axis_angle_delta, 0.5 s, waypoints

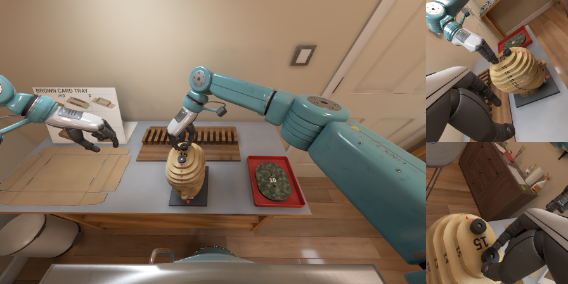R 447 102 240, 0 0 -100, -55 83 0, 11, tips 15 28 124, 15 66 126, 6 43 74. L 398 324 293, 0 0 -100, -34 94 0, 21, tips 15 -22 124, 15 -72 126, 6 -44 74. Base. Head 0 49. Camera 126 0 623, 66 0 -75, 0 -100 0

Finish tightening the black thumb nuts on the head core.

right position: 0.1 0.0 -0.1; rotation: -0.02 -0.02 -1.00 2.8; gripper: 0.0; thumb: 0.5 3.9 -1.9; index: 0.8 -4.1 -2.2; middle: 0.0 0.0 -0.5
left position: 0.0 0.0 0.0; gripper: 2.1; thumb: 0.0 0.0 0.0; index: 0.0 0.0 0.0; middle: 0.0 0.0 0.0
base: 0.0 0.1 0.0
